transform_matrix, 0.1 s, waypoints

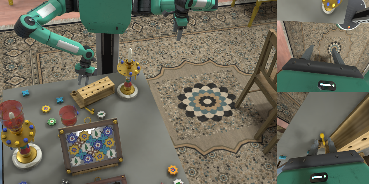R 470 -122 848, 40 -12 -91, 30 95 0, 33. L 457 401 1260, 1 0 -100, -99 -14 -1, 65. Base. Camera 1793 105 2298, -66 6 -75, 1 100 7
right matrix: -0.867 0.301 0.397 0.470 0.275 0.954 -0.121 -0.122 -0.415 0.005 -0.910 0.848; gripper: 0.033
left matrix: 0.140 -0.990 0.008 0.457 -0.990 -0.140 -0.001 0.401 0.002 -0.008 -1.000 1.260; gripper: 0.065
base: 0.000 0.000 0.000

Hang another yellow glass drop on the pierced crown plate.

right matrix: -0.867 0.301 0.397 0.470 0.276 0.954 -0.120 -0.122 -0.415 0.005 -0.910 0.845
left matrix: 0.138 -0.990 0.011 0.458 -0.990 -0.138 0.003 0.402 -0.001 -0.011 -1.000 1.259
base: 0.000 0.000 -0.001
